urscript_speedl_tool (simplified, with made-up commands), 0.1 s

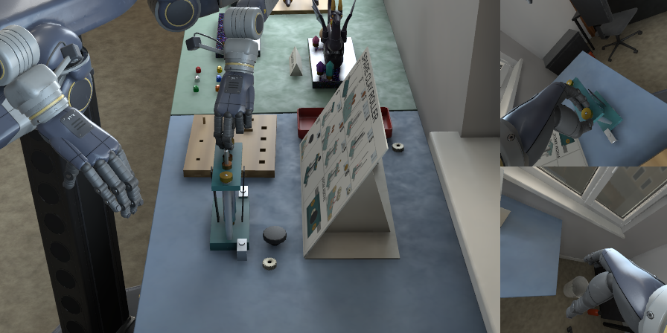R -239 713 993, 0 100 0, 90 0 -44, 96, tips 15 -12 123, 21 106 124, 4 106 125, -13 107 122, -28 104 102. L -70 918 1453, 0 100 0, 20 0 98, 24, tips 16 -28 124, 24 -66 125, 6 -67 125, -10 -42 56, -22 -41 52. Base. Camera 1100, -2 56 83, 100 3 0

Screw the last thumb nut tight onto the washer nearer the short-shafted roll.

right: speedl(in_tool([0.000, 0.000, 0.000, 0.00, 0.00, 0.00]), a=5)
right: rq_move(0)
right: set_thumb([0.000, 0.000, 0.000])
right: set_index([0.000, 0.000, 0.000])
right: set_middle([0.000, 0.000, 0.000])
right: set_ring([0.000, 0.000, 0.000])
right: set_little([0.000, 0.000, 0.000])
left: speedl(in_tool([-0.001, -0.004, 0.006, 0.00, 0.01, -1.44]), a=5)
left: rq_move(195)
left: set_thumb([0.000, 0.000, 0.000])
left: set_index([0.000, 0.000, 0.000])
left: set_middle([0.000, 0.000, 0.000])
left: set_ring([0.000, 0.000, 0.000])
left: set_little([0.000, 0.000, 0.000])
set_base([0.000, 0.000, 0.00])
